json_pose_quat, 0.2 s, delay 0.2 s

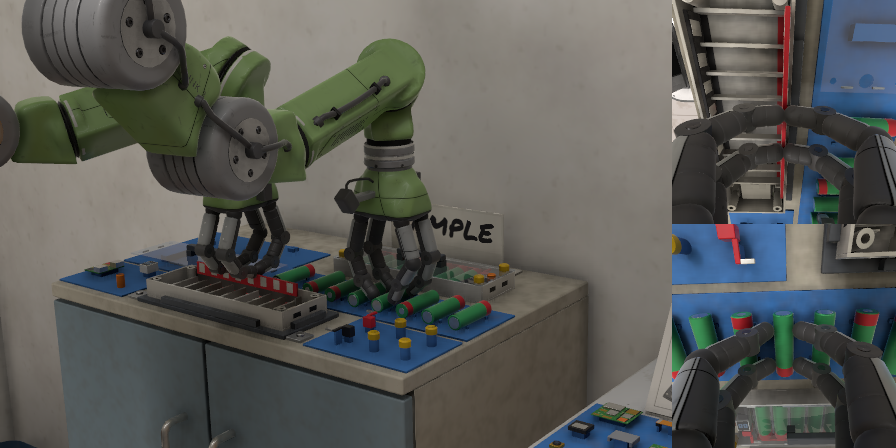R 512 -166 24, -1 0 -100, 2 100 0, 16, tips 18 -16 147, 18 16 147, -18 16 147, -18 -16 147. L 436 8 29, 0 0 -100, 100 -1 0, 0, tips 18 7 130, 18 -7 130, -18 -7 130, -18 7 130. Base. Camera -505 -939 427, 74 63 -24, 64 -77 -4
{"right": {"position": [0.512, -0.166, 0.024], "rotation": [0.003, -0.008, -1.000, 0.001], "gripper": 0.016, "thumb": [0.018, -0.016, 0.147], "index": [0.018, 0.016, 0.147], "middle": [-0.018, 0.016, 0.147], "ring": [-0.018, -0.016, 0.147]}, "left": {"position": [0.436, 0.008, 0.029], "rotation": [0.000, -0.710, -0.704, 0.000], "gripper": 0.000, "thumb": [0.018, 0.007, 0.130], "index": [0.018, -0.007, 0.130], "middle": [-0.018, -0.007, 0.130], "ring": [-0.018, 0.007, 0.130]}, "base": [0.000, 0.000, 0.000]}

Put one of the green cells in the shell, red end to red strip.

{"right": {"position": [0.512, -0.167, 0.019], "rotation": [0.001, -0.008, -1.000, 0.001]}, "left": {"position": [0.437, 0.007, 0.023], "rotation": [-0.001, -0.710, -0.704, 0.000], "thumb": [0.018, 0.001, 0.126], "index": [0.018, 0.003, 0.123], "middle": [-0.018, 0.004, 0.123], "ring": [-0.018, -0.004, 0.123]}}
